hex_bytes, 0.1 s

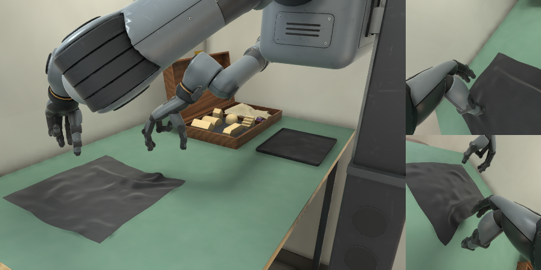R -83 347 867, 8 100 0, -99 8 14, 70, tips 16 4 124, 28 90 125, 6 90 125, -13 41 67. L -309 326 792, 5 100 -6, 60 -7 -80, 70, tips 17 -4 123, 28 -90 125, 6 -90 124, -13 -40 67. Base. Camera 1224, 1 34 94, 100 -4 0

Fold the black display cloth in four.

7F78627EC7E77F189C45C80080080080080080080080080080080080078988E80B80B8037AE466800800800800800800800800800800800800800800800
